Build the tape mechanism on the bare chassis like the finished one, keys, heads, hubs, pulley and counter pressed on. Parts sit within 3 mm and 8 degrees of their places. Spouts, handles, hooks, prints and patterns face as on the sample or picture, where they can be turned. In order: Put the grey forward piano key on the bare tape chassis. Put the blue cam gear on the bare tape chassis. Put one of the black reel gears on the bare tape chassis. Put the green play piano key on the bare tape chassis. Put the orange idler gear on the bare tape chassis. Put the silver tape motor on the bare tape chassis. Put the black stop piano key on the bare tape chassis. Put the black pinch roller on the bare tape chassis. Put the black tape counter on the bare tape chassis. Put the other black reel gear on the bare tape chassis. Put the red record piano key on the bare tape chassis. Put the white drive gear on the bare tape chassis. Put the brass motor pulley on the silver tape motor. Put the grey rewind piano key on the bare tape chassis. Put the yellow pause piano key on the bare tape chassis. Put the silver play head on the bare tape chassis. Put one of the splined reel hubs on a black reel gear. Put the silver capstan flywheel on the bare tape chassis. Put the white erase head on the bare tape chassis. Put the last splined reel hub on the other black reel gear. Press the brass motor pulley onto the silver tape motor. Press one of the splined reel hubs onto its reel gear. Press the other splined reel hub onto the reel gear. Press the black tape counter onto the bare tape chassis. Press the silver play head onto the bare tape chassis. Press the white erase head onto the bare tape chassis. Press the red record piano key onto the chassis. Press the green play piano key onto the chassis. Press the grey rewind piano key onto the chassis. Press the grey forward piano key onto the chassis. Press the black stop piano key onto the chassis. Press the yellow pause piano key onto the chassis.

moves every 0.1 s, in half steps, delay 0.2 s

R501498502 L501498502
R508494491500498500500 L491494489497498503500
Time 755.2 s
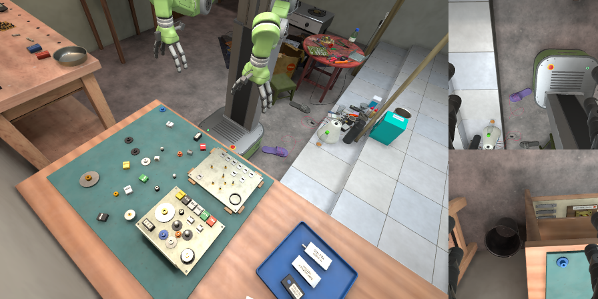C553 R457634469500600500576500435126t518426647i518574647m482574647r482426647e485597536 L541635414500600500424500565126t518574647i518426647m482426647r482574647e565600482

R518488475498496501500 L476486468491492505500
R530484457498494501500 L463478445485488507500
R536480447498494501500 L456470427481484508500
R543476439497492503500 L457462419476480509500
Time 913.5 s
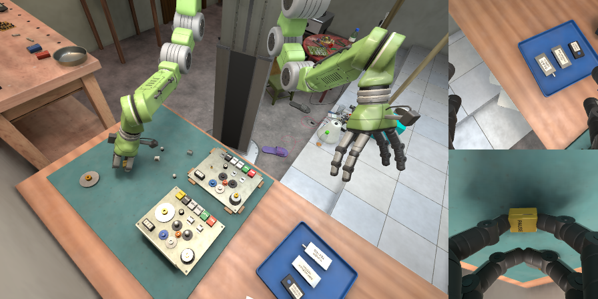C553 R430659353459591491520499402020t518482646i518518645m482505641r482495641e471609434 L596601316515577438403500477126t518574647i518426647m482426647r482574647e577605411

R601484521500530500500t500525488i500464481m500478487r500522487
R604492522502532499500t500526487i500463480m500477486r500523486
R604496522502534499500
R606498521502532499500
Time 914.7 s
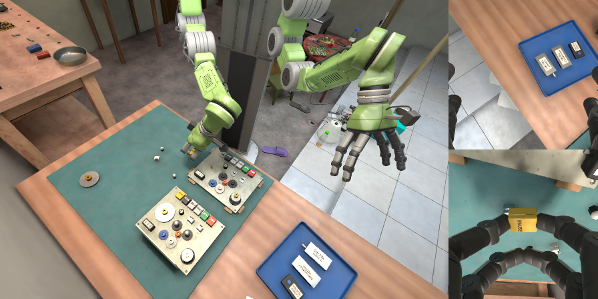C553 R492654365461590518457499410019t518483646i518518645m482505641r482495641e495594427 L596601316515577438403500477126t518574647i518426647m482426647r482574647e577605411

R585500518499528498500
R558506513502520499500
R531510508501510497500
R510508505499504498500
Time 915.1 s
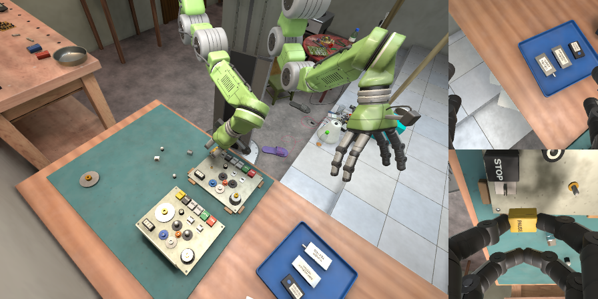C553 R511654369466590525439499420019t518483646i518518645m482505641r482495641e503588423 L596601316515577438403500477126t518574647i518426647m482426647r482574647e577605411

hold
hold
hold
hold
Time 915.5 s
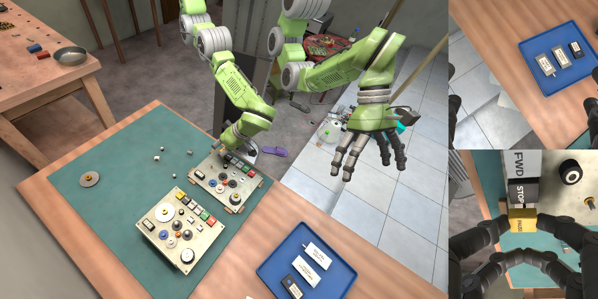C553 R514655369467591527437500422019t518483646i518518645m482505641r482495641e503589423 L596601316515577438403500477126t518574647i518426647m482426647r482574647e577605411

hold
R496498501
hold
hold
hold
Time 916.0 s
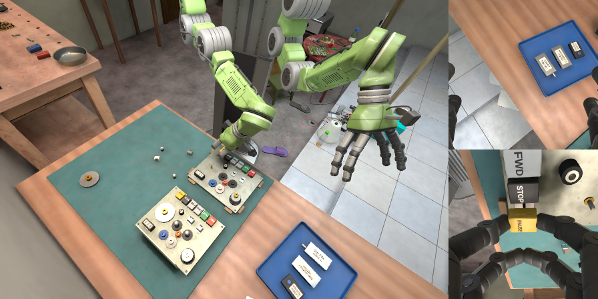C553 R514655369467591527437500422019t518483646i518518645m482505641r482495641e503589423 L596601316514577438403500477126t518574647i518426647m482426647r482574647e577605411

R499504503
R497508503
R497510503
R499510503
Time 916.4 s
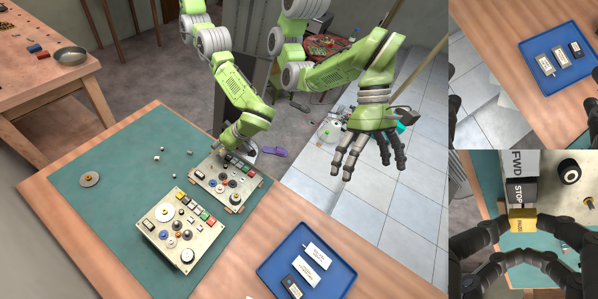C553 R513656369467591527437500422019t518483646i518518645m482505641r482495641e503589423 L596601316514577438403500477126t518574647i518426647m482426647r482574647e577605411

R499514503
R498520505
R496520506
hold
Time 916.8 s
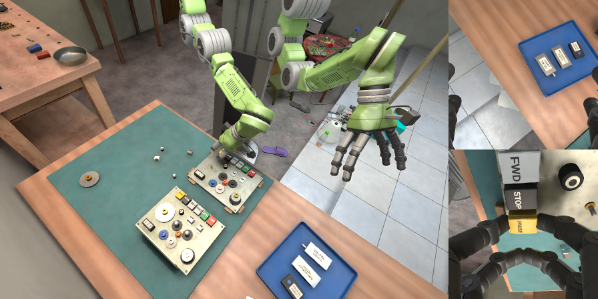C553 R513658369467591526437500422019t518483646i518518645m482505641r482495641e503591423 L596601317514577438403500477126t518574647i518426647m482426647r482574647e577605411

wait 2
Rt500514495i500480493m500488494r500512494
Rt500499500i500499500m500499500r500501500
Ri500501500m500501500r500499500
Rt500499500i500501500m500501500r500499500
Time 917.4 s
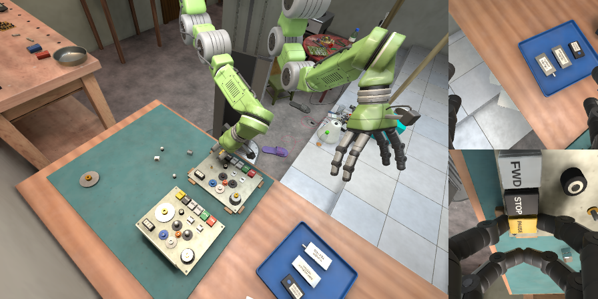C553 R513659369467591526437500422021t518482646i518518646m482506642r482494642e503591423 L596601316514577438403500477126t518574647i518426647m482426647r482574647e577605411

Rt500499500i500502500m500501500r500499500
Rt500498500i500503501m500502500r500498500
Rt500497500i500505501m500503500r500497500
Ri500506501
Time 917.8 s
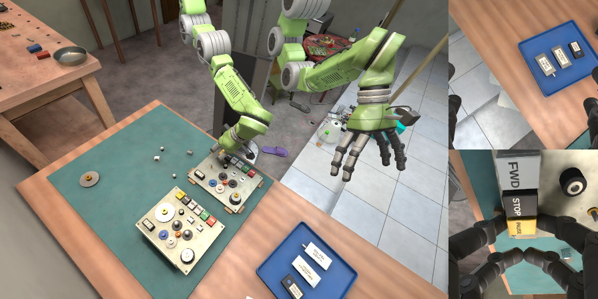C553 R513660369467591526437500422024t518479646i518519645m482508642r482492642e503591423 L596601316514577438403500477126t518574647i518426647m482426647r482574647e577605411

Rt500499500i500506501
Rt500502500i500506502
R498494505i500506502
R498478505i500507502
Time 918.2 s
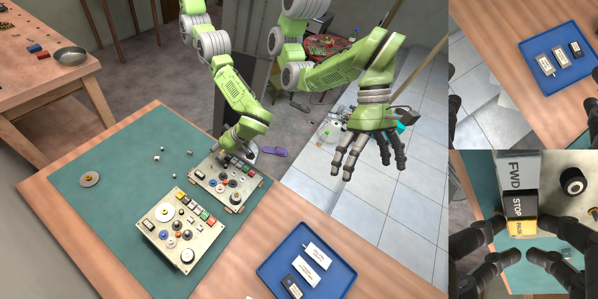C553 R513660369467591526437500422028t518477646i518521644m482510642r482490642e503591423 L596601316514577438403500477126t518574647i518426647m482426647r482574647e577605411

R480470503499494498500i500504501m500502501r500498501
R447472506498484494500t500498500i500498500m500509502r500491502
R417482511495476493500m500510503r500490503
R400490511495474493500m500509503r500491503
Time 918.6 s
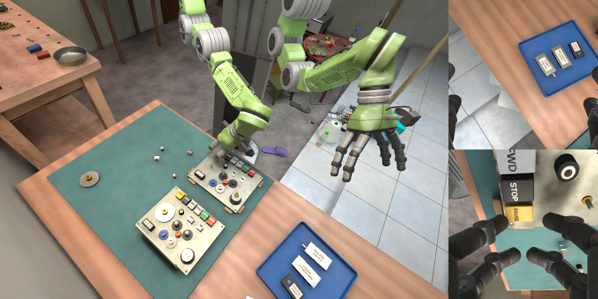C553 R509655369467591524441500419032t518478646i518526646m482513643r482487643e500591426 L596601316514577438403500477126t518574647i518426647m482426647r482574647e577605411

R397496509495474493500i500499500m500506502r500494502
R401498508495474493500t501499500m500504501r500496501
R422502507498478494500t501499501m500503501
R451510505499486498500r500498501
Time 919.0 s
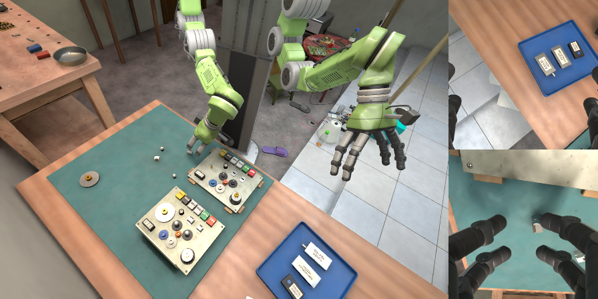C553 R488654371469594514457500410031t518477646i518524646m482522646r482478646e489598437 L596601316514577438403500477126t518574647i518426647m482426647r482574647e577605411

R478512504500494500500
R492508503m500501500
hold
hold
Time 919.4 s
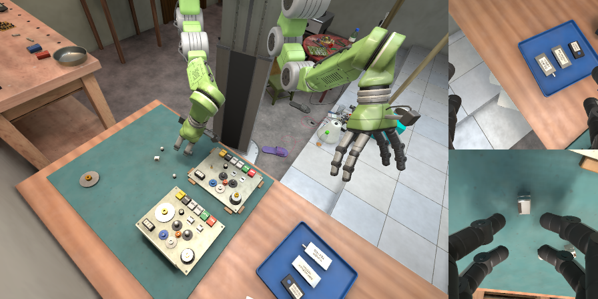C553 R482656371470595512463500407032t519476647i518524646m482524647r482476647e486601439 L596601316514577438403500477126t518574647i518426647m482426647r482574647e577605411

hold
R501508502
R500516500
R500522500500498500500
R498522501
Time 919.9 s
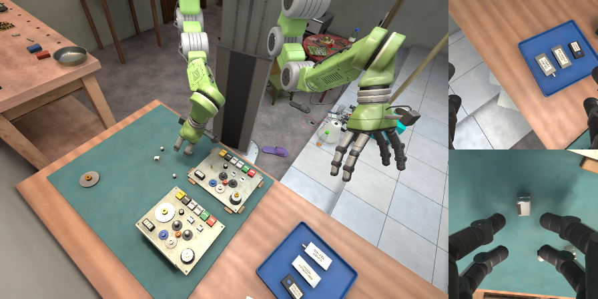C553 R482658371470594512463500407032t519476647i518524646m482524647r482476647e486602439 L596601316514577438403500477126t518574647i518426647m482426647r482574647e577605411

R499518503
R499512503
R499506503
Re499518503
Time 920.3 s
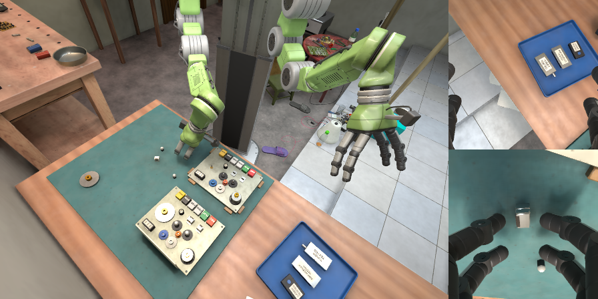C553 R482662371469594512464500407032t519476647i518524646m482524647r482476647e486604439 L596601316514577438403500477126t518574647i518426647m482426647r482574647e577605411

hold
hold
Rt500504500i500498500m500497500r500504500
Rt500506500i500496500m500495500r500506500
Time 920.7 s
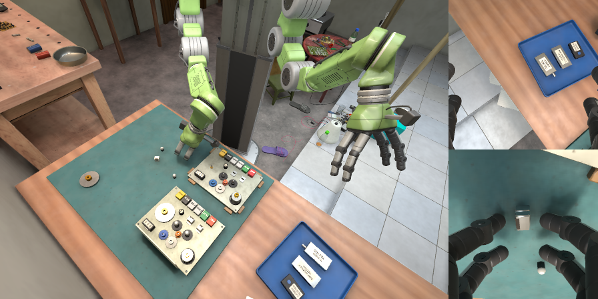C553 R482662371469594512464500407032t519476647i518524646m482524647r482476647e486605439 L596601316514577438403500477126t518574647i518426647m482426647r482574647e577605411

Rt500506500i500496500
Rt500506500i500496500m500495500r500506500
Rt500506500i500496500m500495500r500506500
Rt500506500i500496500m500495500r500506500e498512501
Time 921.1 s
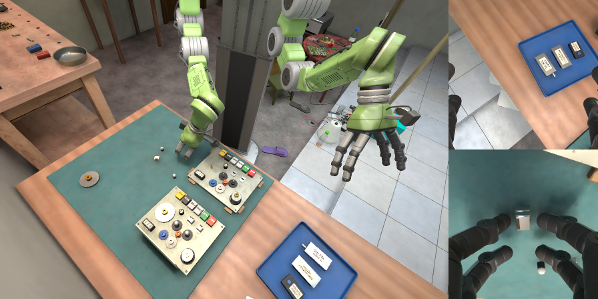C553 R482662371469594512464500407021t519483647i518520646m482519647r482482647e486605439 L596601316514577438403500477126t518574647i518426647m482426647r482574647e577605411

Rt500506499i500496500m500495500r500506499
Ri500496500m500495500r500505499
Rt500501500i500501500m500495500
Rt500505498i500493497m500493497r500507497
